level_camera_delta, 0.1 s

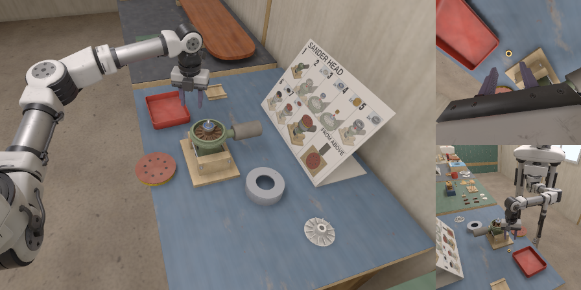R -72 584 745, -1 100 0, 99 1 -15, 47. Base. Camera 1512, 2 73 69, 100 -3 0

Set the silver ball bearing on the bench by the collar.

R504447492500500500501 B500500500
